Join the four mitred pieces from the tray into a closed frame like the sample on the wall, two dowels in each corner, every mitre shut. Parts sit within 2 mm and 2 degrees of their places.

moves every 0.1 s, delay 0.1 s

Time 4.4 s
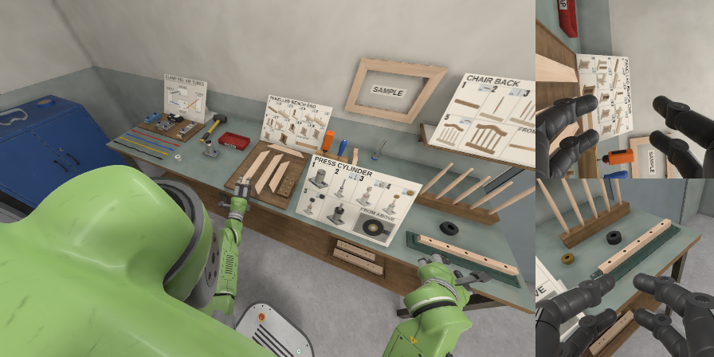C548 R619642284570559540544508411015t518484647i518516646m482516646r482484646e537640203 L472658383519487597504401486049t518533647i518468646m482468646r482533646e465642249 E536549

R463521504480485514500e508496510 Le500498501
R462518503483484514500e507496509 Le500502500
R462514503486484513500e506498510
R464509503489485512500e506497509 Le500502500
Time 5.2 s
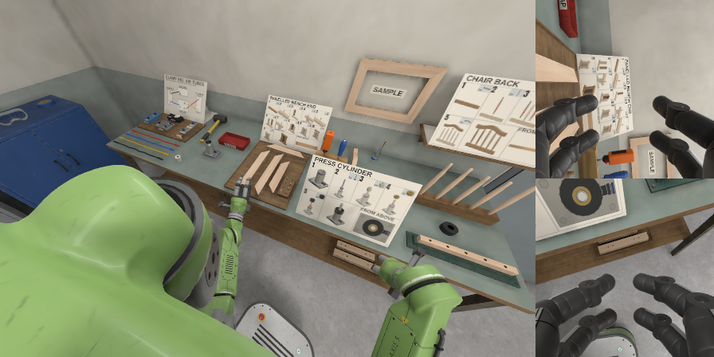C548 R590653287531589533577497436015t518484647i518516646m482516646r482484646e541638208 L472658383519486597504401486049t518533647i518468646m482468646r482533646e464643249 E536549

R485500500498494505500
R491500500499497503500
R496501500499498502500
hold
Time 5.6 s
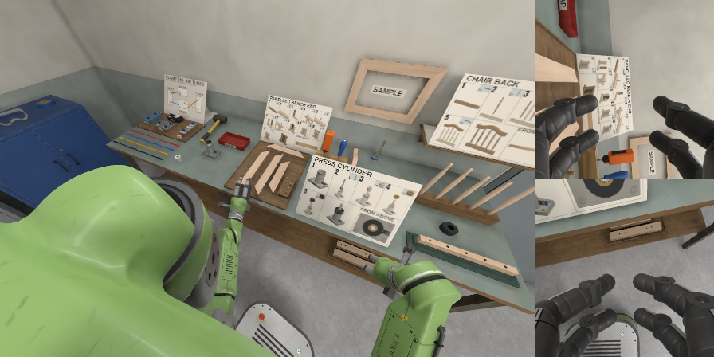C548 R585654288525591533580500441015t518484647i518516646m482516646r482484646e541637208 L472658383519486597504401486049t518533647i518468646m482468646r482533646e465643249 E536549

R500499499500500500500
hold
hold
L500499500
L502499502499500500500
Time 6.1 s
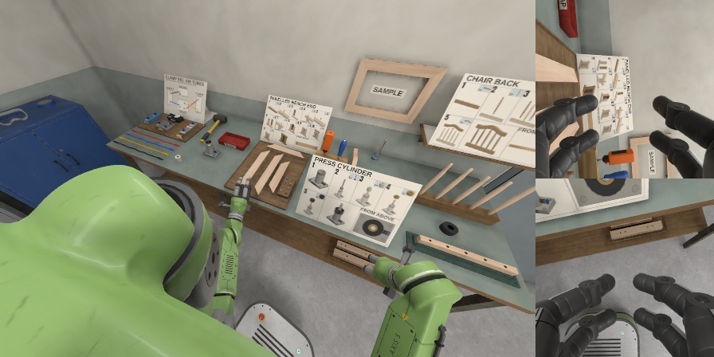C548 R585653288524591533581500441015t518484647i518516646m482516646r482484646e541637209 L472658383519487597504401486049t518533647i518468646m482468646r482533646e464643249 E536549

L506499504498500499500
L509499507496501499500
L513499509495501499500
L516499511494500498500
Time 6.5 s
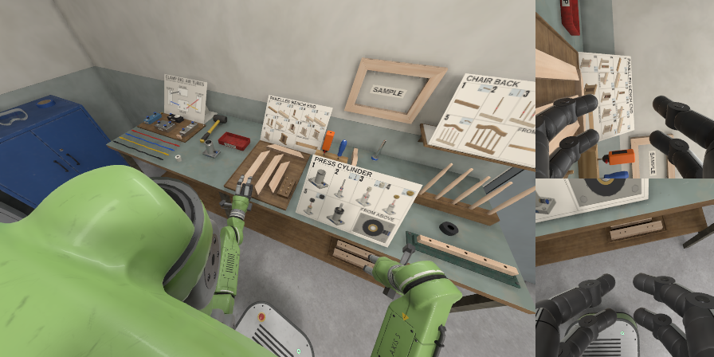C548 R585653288524591533581500441015t518484647i518516646m482516646r482484646e541637209 L475658385519489598503401489049t518533647i518467646m482467646r482533646e464643250 E536549

L520498513492500498500
L523499513491500499500
L525499512490500499500
L525500511488499499500
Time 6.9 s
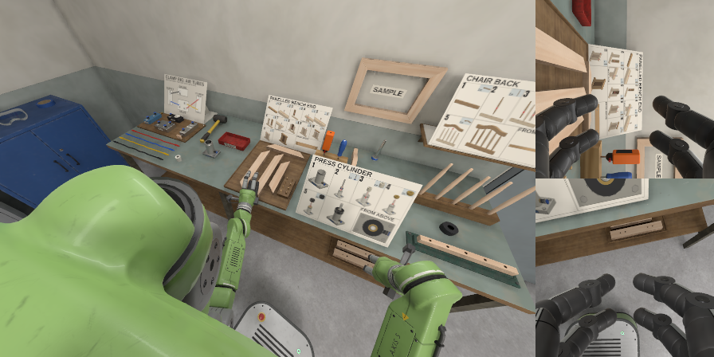C548 R585653288524591533581500441015t518484647i518516646m482516646r482484646e541637209 L483658390519499598501400499049t518533647i518467646m482467646r482533646e461643254 E536549

L522500510487497500500e497496515
L518501508486496502500e499500515
L513502506485495503500e501500516
L508504504483494504500e503498517
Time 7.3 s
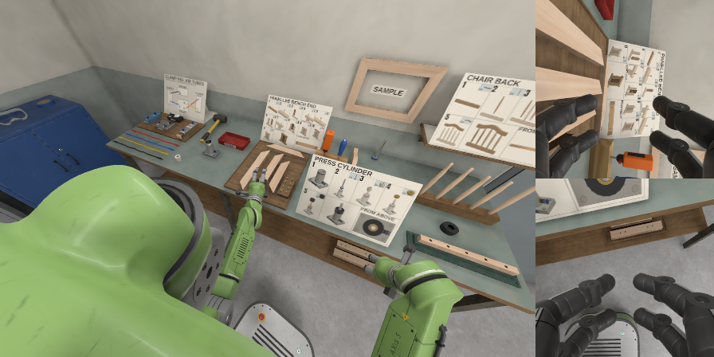C548 R585653288524591533581500441015t518484647i518516646m482516646r482484646e541637209 L492658395514519597501402519049t518533647i518467646m482467646r482533646e461641262 E536549

L502507501481493505500e504499517
L499508497480494505500e506499517
L498509492479495505500e506498517
L500508489479496504500e507497517
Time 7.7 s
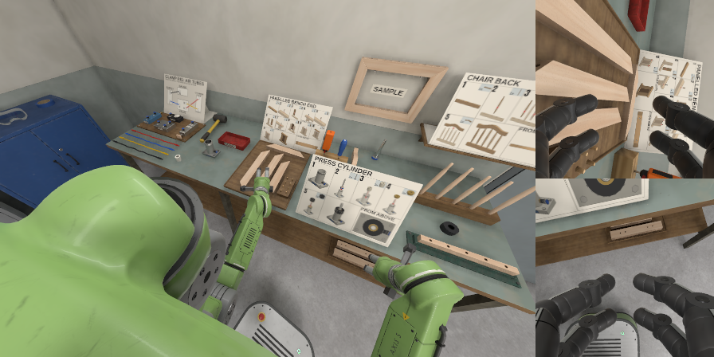C548 R585653288524591533581500441015t518484647i518516646m482516646r482484646e541637209 L493662395504542591505409542049t518533647i518467646m482467646r482533646e462641267 E536549

R500500499 L502507485478498503500e507497518
L506505481478500502500e507497517
L510502478478502500500e507496517
L514500476479504498500e507496516
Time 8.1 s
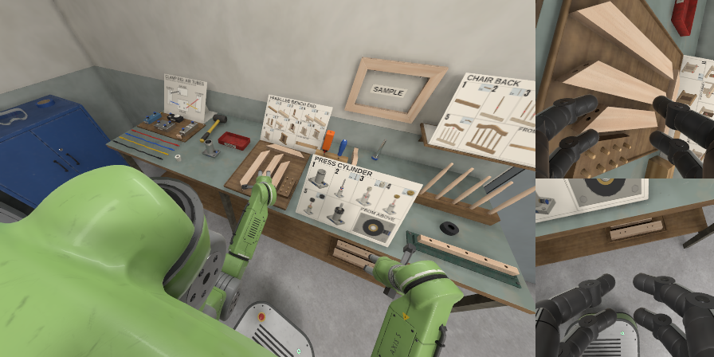C548 R585653288524591533581500441015t518484647i518516646m482516646r482484646e541637209 L494666389499567574508426567049t518533647i518467646m482467646r482533646e465640273 E536549

L516498475480505497500e507496515
L518496475482506496500e506496514
L518494475484506496500e506496513
L518492476486506495500e506496512
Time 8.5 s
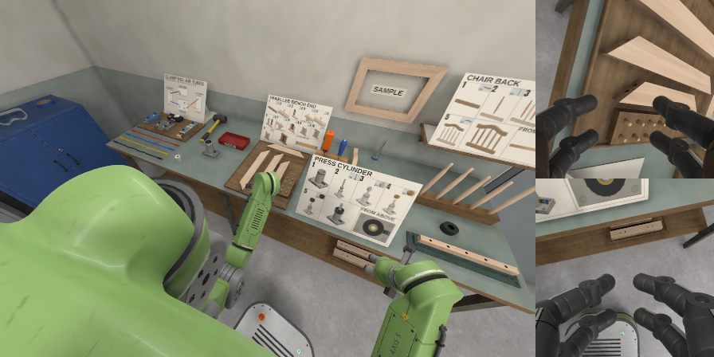C548 R585653288524591533581500441015t518484647i518516646m482516646r482484646e541637209 L500666378506585553512447584049t518533647i518467646m482467646r482533646e467638279 E536549

L517491478487506495500e505496511
L515491482489505495500e504496510
L513492485492504496500e504497508
L510494488494504497500
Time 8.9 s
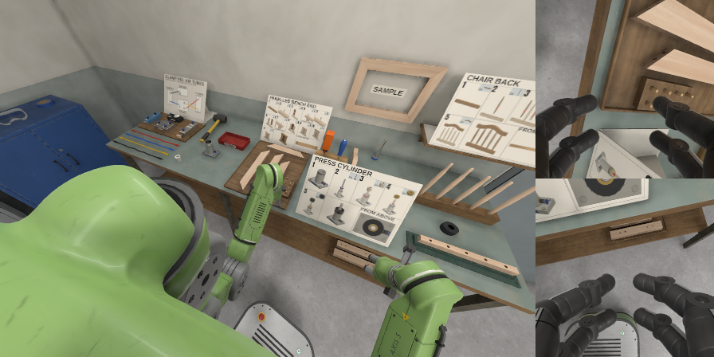C548 R585653288524591533581500441015t518484647i518516646m482516646r482484646e541637209 L508663369515592536516462591049t518533647i518467646m482467646r482533646e469637283 E536549

L506495491495503497500
L503497495
hold
L500499499
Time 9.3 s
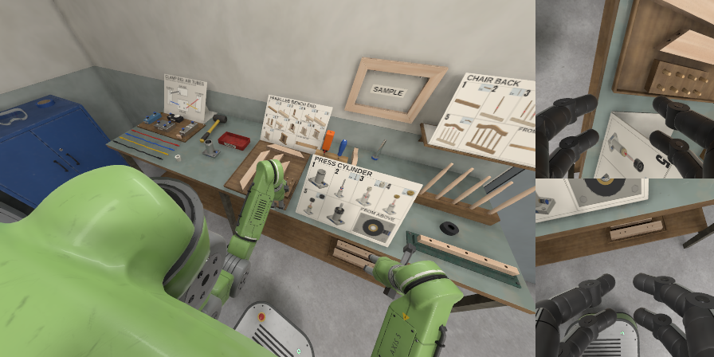C548 R585653288524591533581500441015t518484647i518516646m482516646r482484646e541637209 L511661365520594529518467593049t518533647i518467646m482467646r482533646e470636284 E536549

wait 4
L499499499
hold
hold
hold
B501503499
B504510496
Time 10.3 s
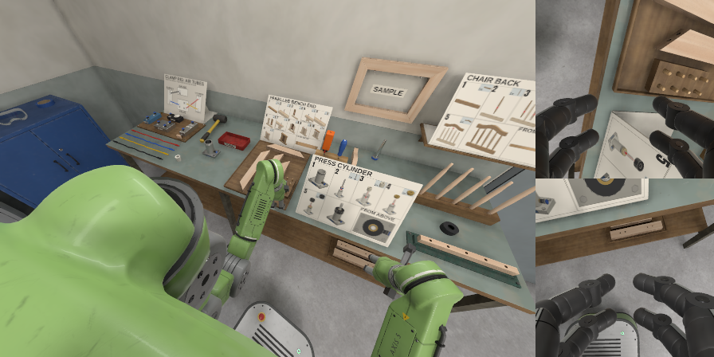C548 R585653288524591533581500441015t518484647i518516646m482516646r482484646e541637209 L511661365520594529518468593049t518533647i518467646m482467646r482533646e470636284 E536549

L499499499 B508519493
B513528490
B517537487
B520544484
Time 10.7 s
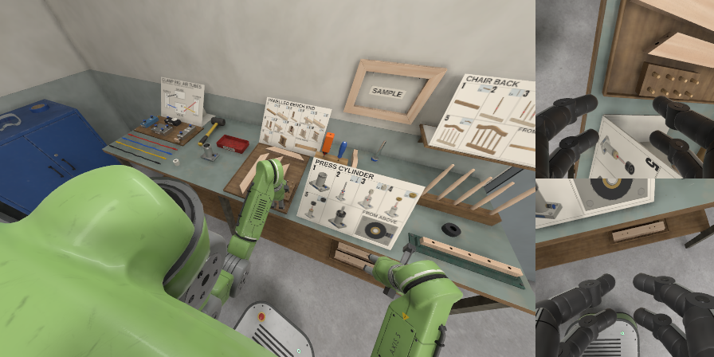C548 R584653288524591533581500441015t518484647i518516646m482516646r482484646e541637209 L511660366520594529518467593049t518533647i518467646m482467646r482533646e470636284 E536549

B523550481
B525555479
B527560478
B528562477
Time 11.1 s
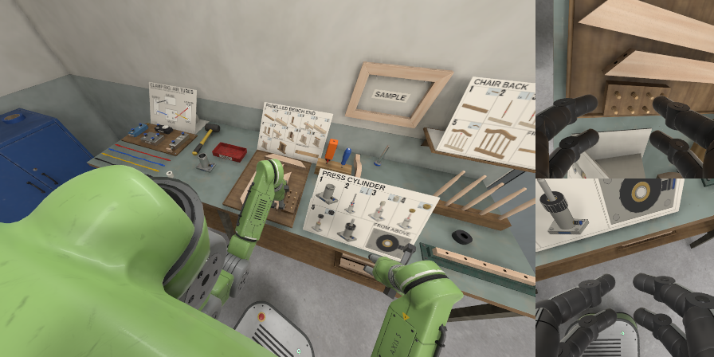C548 R585653288524591533581500441015t518484647i518516646m482516646r482484646e543637206 L511660365520594529518467593049t518533647i518467646m482467646r482533646e471636281 E536549

B529563476
B529563476
B529563477
B527560478
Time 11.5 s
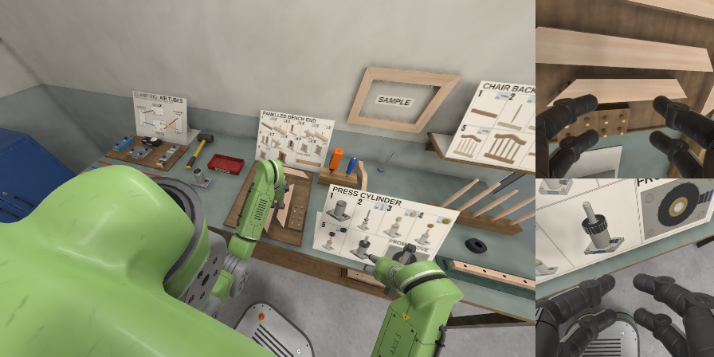C548 R585653287524591533581500441015t518484647i518516646m482516646r482484646e542637208 L512660365520594529518468593049t518533647i518467646m482467646r482533646e470636284 E536549

B525556479
B523551481
B520544484
B516537487
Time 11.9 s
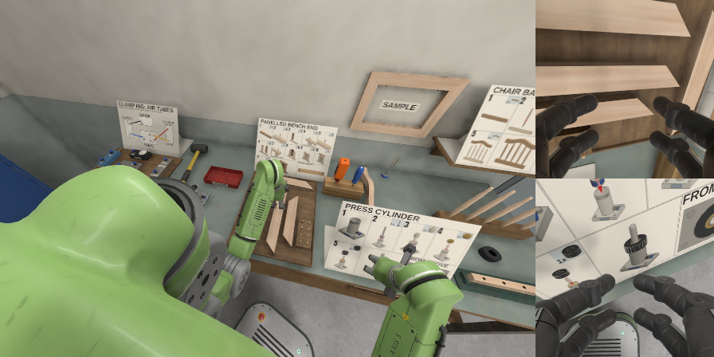C548 R585653287524591532581500441015t518484647i518516646m482516646r482484646e543637206 L512661364520594529518468593049t518533647i518467646m482467646r482533646e471636281 E536549

B513529489
B509520492
B505510496
hold
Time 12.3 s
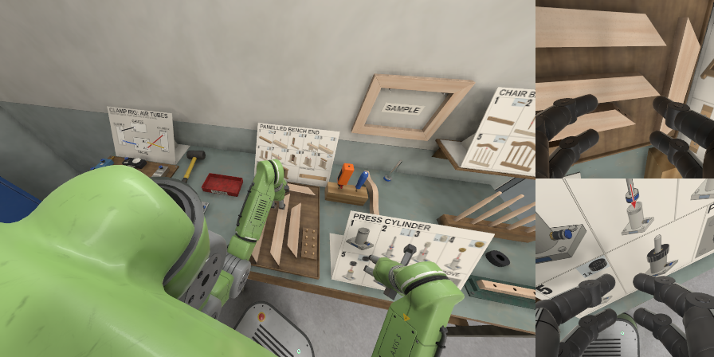C548 R585653287524591532581500441015t518484647i518516646m482516646r482484646e542637206 L512661364520594529518468593049t518533647i518467646m482467646r482533646e471636282 E536548

hold
hold
hold
hold
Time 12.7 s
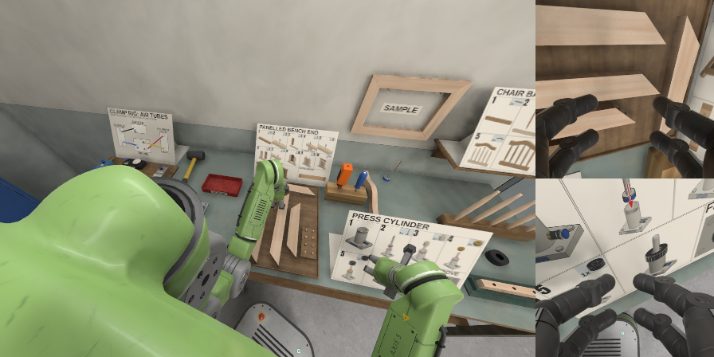C548 R585653288524591533581500441015t518484647i518516646m482516646r482484646e541637209 L511660365520594529518467593049t518533647i518467646m482467646r482533646e469636285 E536549

L506508519495501500500
L514515536491502500500
L518517544489502500500
L518517544489502500500
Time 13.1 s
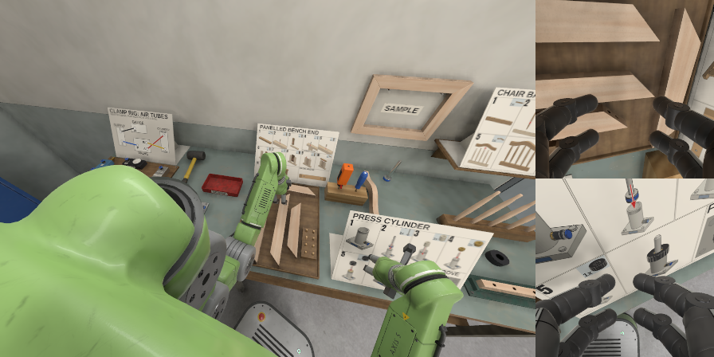C548 R585653288524591533581500441015t518484647i518516646m482516646r482484646e542637209 L516665374520596520520476595049t518533647i518467646m482467646r482533646e474634293 E536549

L518517543489502500500
L518517542489503499500
L517516541490502499500
L515515540491502499500
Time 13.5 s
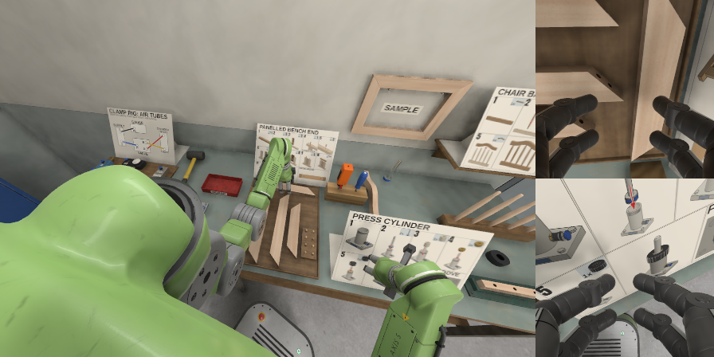C548 R585653287524591533581500441015t518484647i518516646m482516646r482484646e541637208 L523673391520598501524494597049t518533647i518467646m482467646r482533646e481625316 E536549

L510509526495501500500
L504502510499500500500
hold
hold
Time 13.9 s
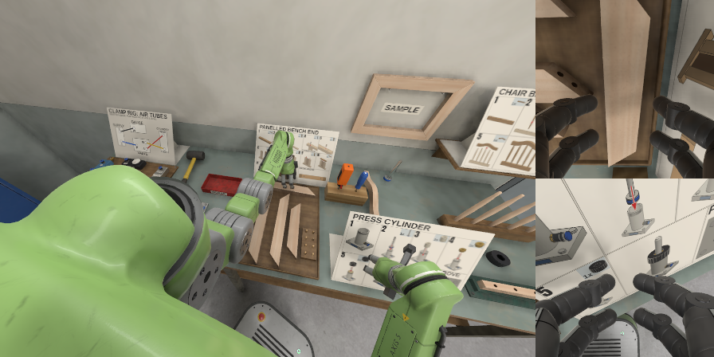C548 R585653287524591532581500441015t518484647i518516646m482516646r482484646e541637207 L527677400520598494525501597049t518533647i518467646m482467646r482533646e487612331 E536549

hold
hold
hold
L501500500
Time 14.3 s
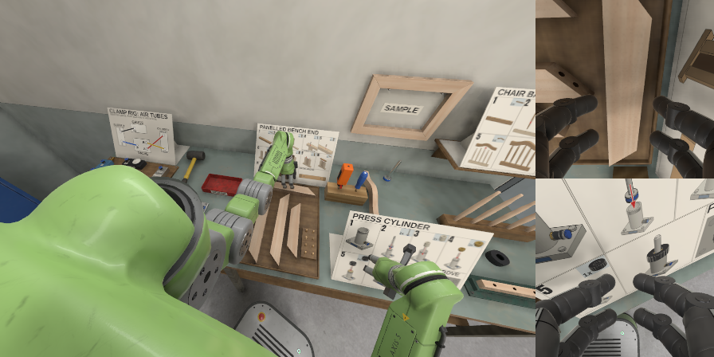C548 R585653287524591533581500441015t518484647i518516646m482516646r482484646e541637208 L527676400520598495525500597049t518533647i518467646m482467646r482533646e487613331 E536549

hold
hold
hold
L503508496502501504500
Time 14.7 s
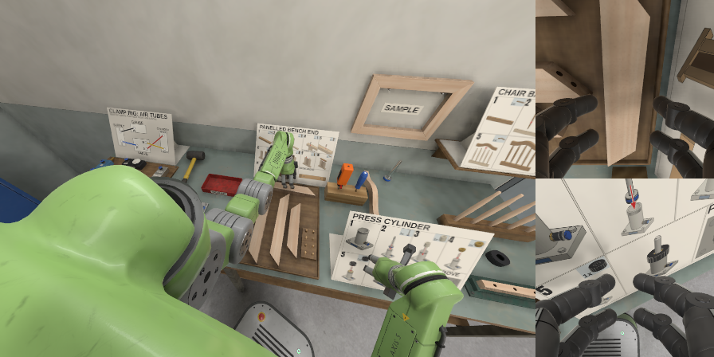C548 R585653287524591533581500441015t518484647i518516646m482516646r482484646e541637208 L527676400520598495525500597049t518533647i518467646m482467646r482533646e487613331 E536549

L506518494503501508500
L505520495502500507500
L502516498
L500514499
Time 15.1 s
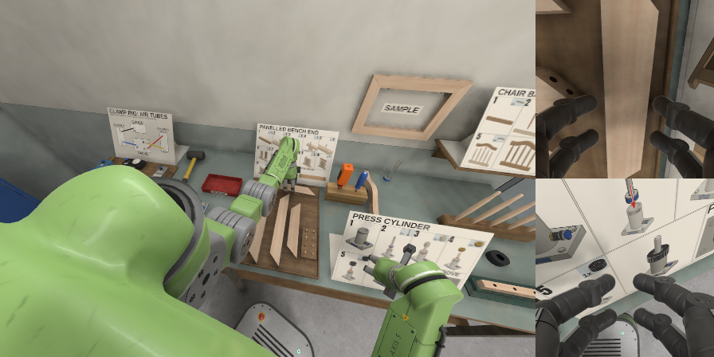C548 R585653287524591533581500441015t518484647i518516646m482516646r482484646e541637208 L529684399512599497525500597049t518533647i518467646m482467646r482533646e490614331 E536549

L499513498
L499508499
hold
hold
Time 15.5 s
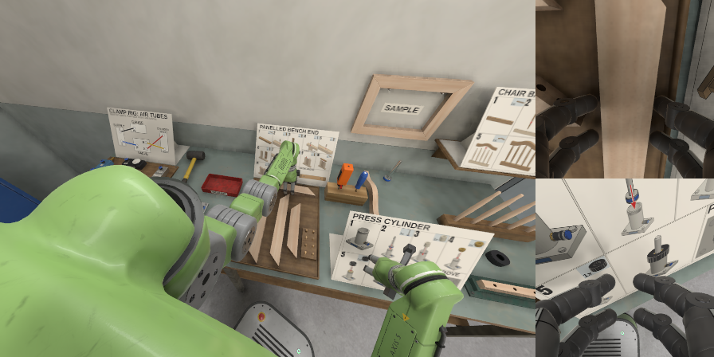C548 R585653287524591533581500441015t518484647i518516646m482516646r482484646e541637208 L529688399512599497525500597049t518533647i518467646m482467646r482533646e490614331 E536549

hold
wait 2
L499498498
hold
hold
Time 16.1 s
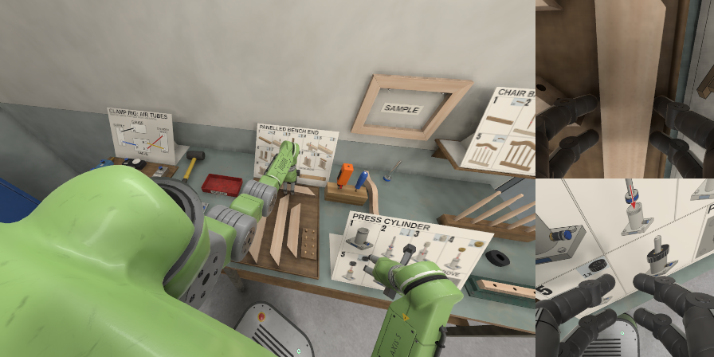C548 R585653287524591533581500441015t518484647i518516646m482516646r482484646e541637208 L529688399512599497525500597049t518533647i518467646m482467646r482533646e490614331 E536549

hold
Lt500494499i500504500m500504500r500496500
hold
Lt500495499i500504500m500504500r500496500
Lt500501500i500504500m500504500r500496500
Li500499500m500499500r500496500
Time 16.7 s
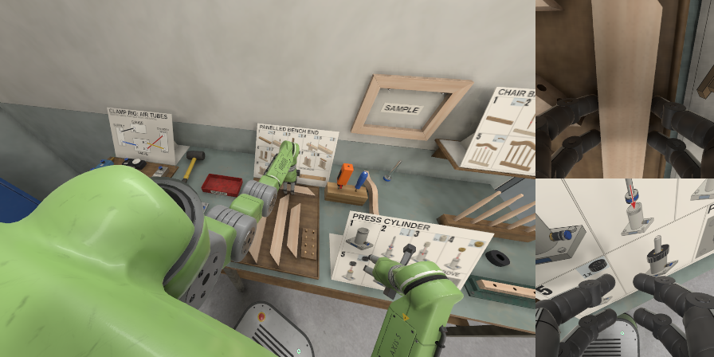C548 R585653287524591533581500441015t518484647i518516646m482516646r482484646e541637208 L529688399512599497525500597042t518528646i518470646m482471646r482529646e490614331 E536549

Lt500494499i500508499m500508499r500492499
Lt500479493i500528490m500528490r500472490
Lt500467486i500545477m500545477r500456477
Lt500464483i500549472m500549472r500451472
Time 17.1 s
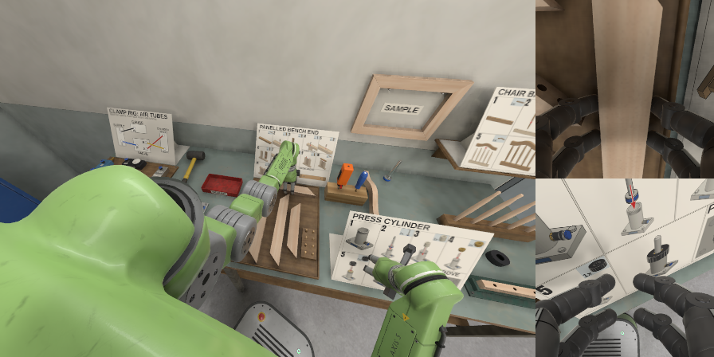C548 R585653287524591533581500441015t518484647i518516646m482516646r482484646e541637208 L529688399512599497525500597039t518527646i518472646m482472646r482527646e490614331 E536549

Lt500465483r500452472
hold
Lr500453473
hold
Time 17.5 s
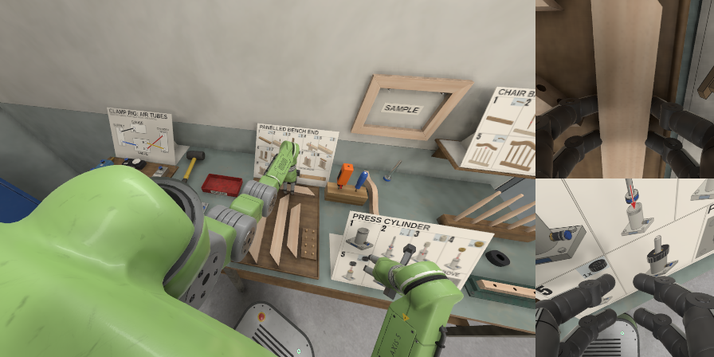C548 R585653287524591533581500441015t518484647i518516646m482516646r482484646e541637208 L529688399512599497525500597037t518526646i518473646m482473646r482526646e490614331 E536549

hold
L499486498
L499474497
L495468492503500499500
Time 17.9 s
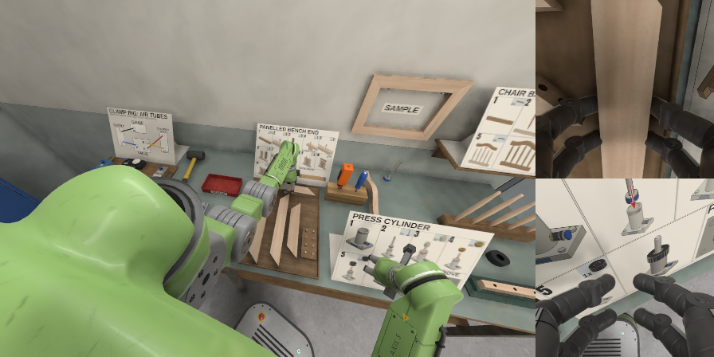C548 R585653287524591533581500441015t518484647i518516646m482516646r482484646e541637208 L529686399512599497525500597037t518526646i518473646m482473646r482526646e490614330 E536549

L489470484507500499500
L481477474511499498500
L476483467515498497500
L472487461517498496500
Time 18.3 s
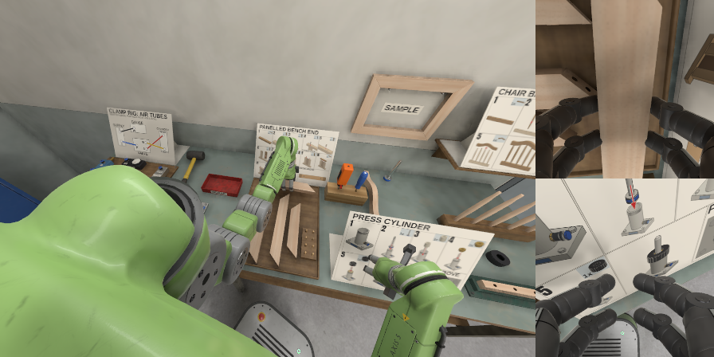C548 R585653287524591532581500441015t518484647i518516646m482516646r482484646e541637208 L524675393514599507525489596037t518526645i518473646m482473646r482526646e484623319 E536549

L470486458518498496500
L468486456519498496500
L468486456520498496500
L476489467515498497500
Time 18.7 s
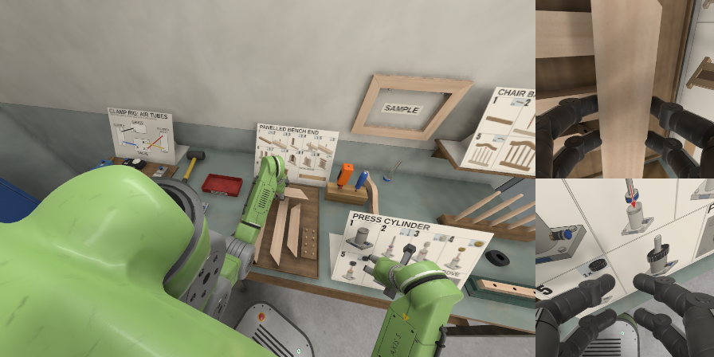C548 R585653287524591533581500441015t518484647i518516646m482516646r482484646e541637208 L512669378520592534520462590037t518526645i518473646m482473646r482526646e472637290 E536549

L488494484
hold
hold
hold
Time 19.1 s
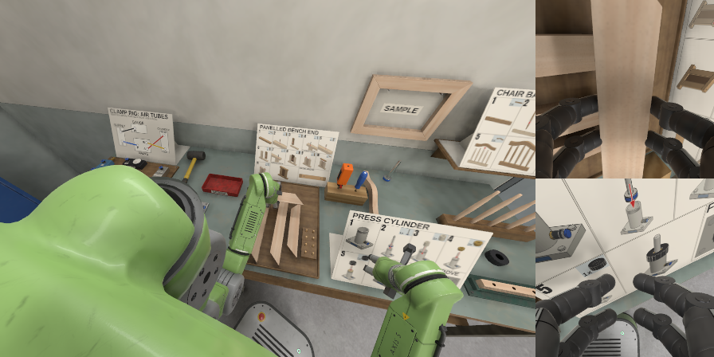C548 R585653288524591533581500441015t518484647i518516646m482516646r482484646e541637209 L506666371522586546517450585037t518526645i518473646m482473646r482526646e466640276 E536549

hold
hold
L501498498501501500500 B500500501
L504499499 B499500503
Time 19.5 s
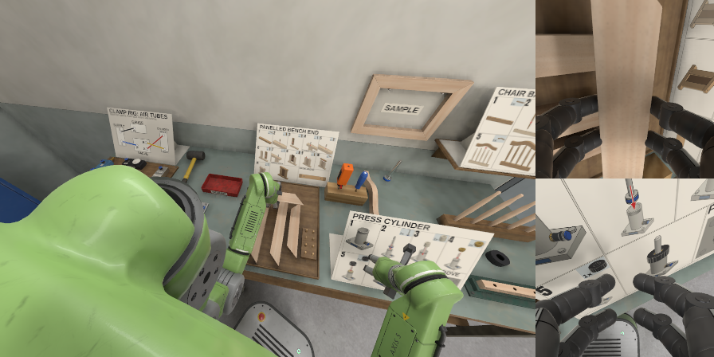C548 R585653287524591533581500441015t518484647i518516646m482516646r482484646e541637208 L506666370522586546517451585037t518526645i518473646m482473646r482526646e465640275 E536549

L506499500500501500500 B498500505
L507499500500501500500 B498500507
L509498500500502500500 B498499509
L512499500500503500500 B497499511
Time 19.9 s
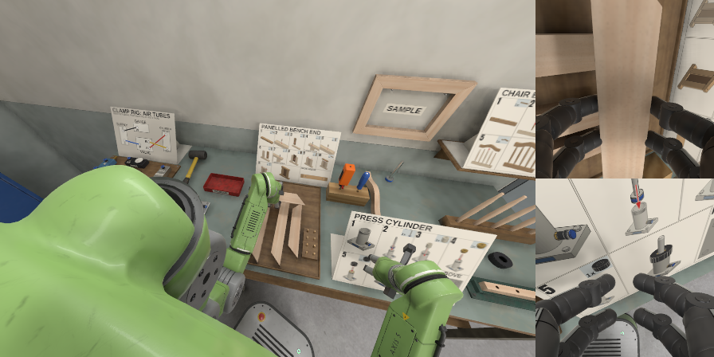C548 R585653288524591533581500441015t518484647i518516646m482516646r482484646e541637208 L508666371522586546519450585037t518526645i518473646m482473646r482526646e466640276 E536549

L515499500500503499500 B497499513
L517499499500503499500 B496500515
L518498500501503500500 B496500516
L519499500500503500500 B495500518
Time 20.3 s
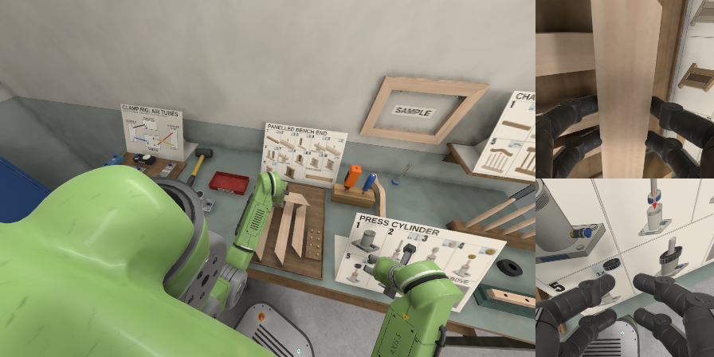C548 R585653288524591533581500441015t518484647i518516646m482516646r482484646e541637209 L514666371525586545522450584037t518526645i518473646m482473646r482526646e467640279 E536549

L521499500500504500500 B495499519
L523498500500504500500 B495499521
L524498499500505500500 B495499522
L525499499500505499500 B494499523
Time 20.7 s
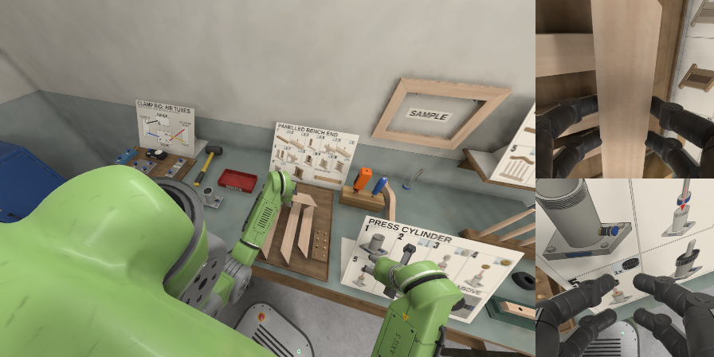C548 R585653287524591533581500441015t518484647i518516646m482516646r482484646e541637209 L525666371527586543527450582037t518526645i518473646m482473646r482526646e471639283 E536549

L526499499500505499500 B494499523
L526498497500505499500 B494499524
L527498497501505500500 B493499524
L527499497501505500500 B493499525
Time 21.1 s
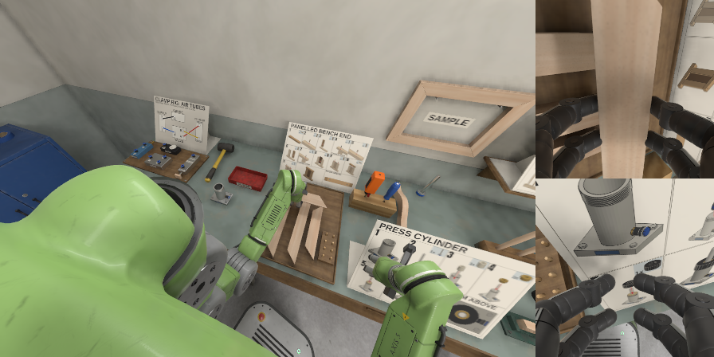C548 R585653287524591533581500441015t518484647i518516646m482516646r482484646e541637208 L535666371530586541532450581037t518526645i518473646m482473646r482526646e474639286 E536549

L528499496500505500500 B494500525
L527498496500505499500 B494499525
L527498496500505499500 B493499524
L526499495500505500500 B494499524
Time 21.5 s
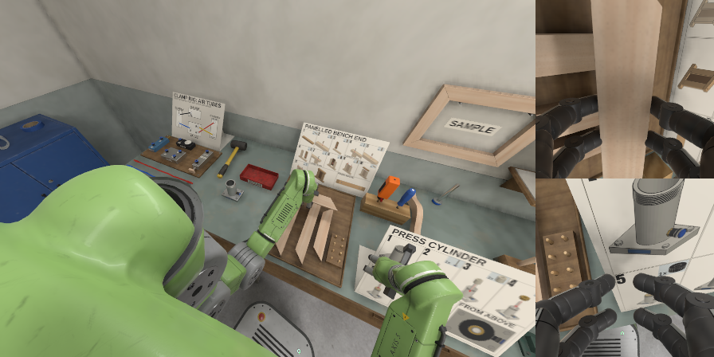C548 R585653287524591533581500441015t518484647i518516646m482516646r482484646e541637208 L547666370533586539538450578037t518526645i518473646m482473646r482526646e479637290 E536549

L525499494500505500500 B494500524
L525498495500504499500 B494499523
L524498494500504499500 B494499522
L522499494500504500500 B495499521
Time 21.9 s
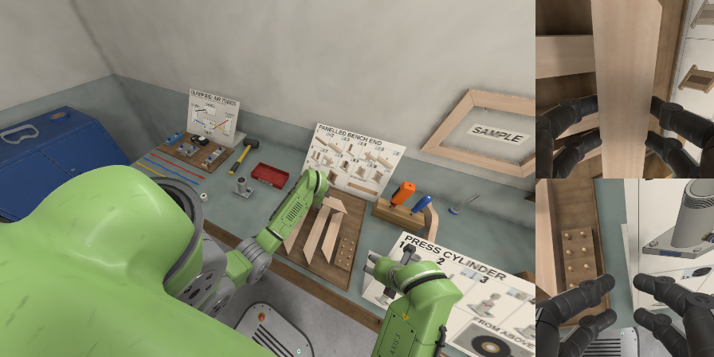C548 R585653287524591533581500441015t518484647i518516646m482516646r482484646e541637208 L558666368535586537543450575037t518526645i518473646m482473646r482526646e484636292 E536549

L521499494500504500500 B495500520
L519498495500504499500 B495499518
L517498494500504499500 B496499517
L515498494501503500500 B496499515
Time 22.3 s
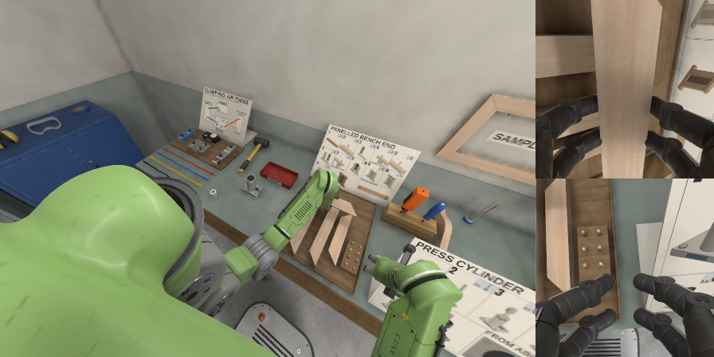C548 R585653287524591533581500441015t518484647i518516646m482516646r482484646e541637208 L567666365537586534547450573037t518526645i518473646m482473646r482526646e489634294 E536549

L514499495501503500500 B496500514
L512499496 B497500512
L509499496500502500500 B498500510
L507499497 B498500508
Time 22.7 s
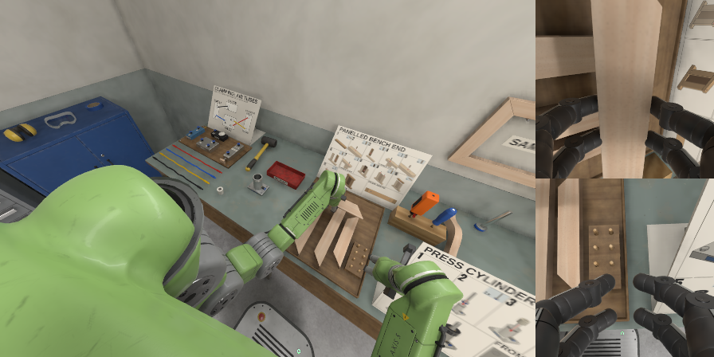C548 R585653287524591533581500441015t518484647i518516646m482516646r482484646e541637208 L573666364539586534550450570037t518526645i518473646m482473646r482526646e492633295 E536549

L506499497500501499500 B498500506
L504498497500501499500 B499500504
L501498498
hold
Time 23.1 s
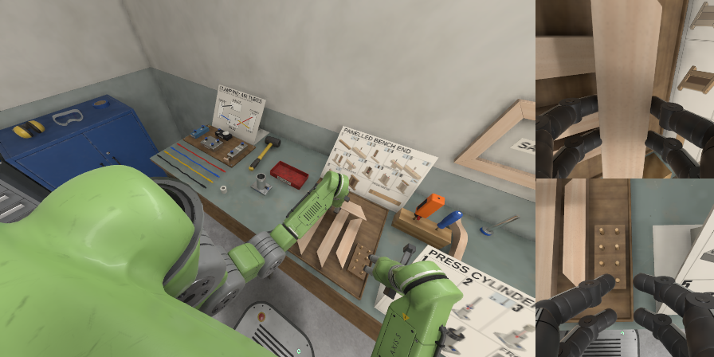C548 R585653287524591533581500441015t518484647i518516646m482516646r482484646e541637208 L576666362540586533551450570037t518526645i518473646m482473646r482526646e494633295 E536549

hold
E494501
E473504
E441509
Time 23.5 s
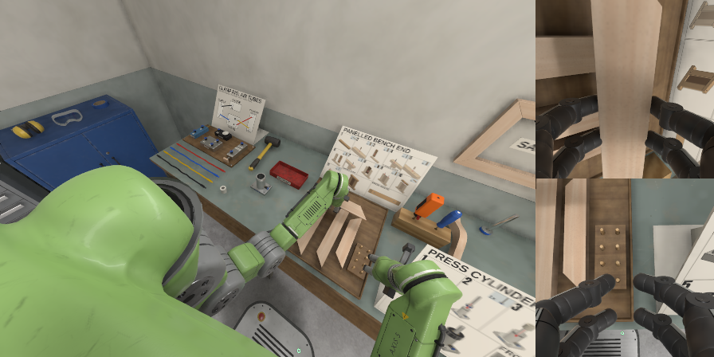C548 R584653288524591533581500442015t518484647i518516646m482516646r482484646e541637209 L575666363539586533551450570037t518526645i518473646m482473646r482526646e493633295 E535549

E409514
E390517
E391517
L500499499 E412514
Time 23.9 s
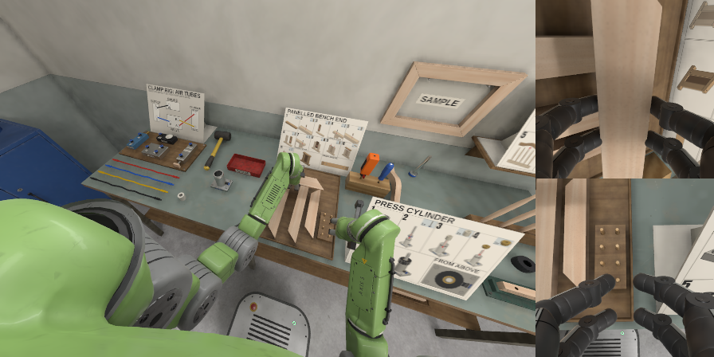C551 R558652317510591539597500475015t518484647i518516646m482516646r482484646e546636227 L522665384525586545522450584037t518526645i518473646m482473646r482526646e470632291 E514552

hold
hold
hold
hold
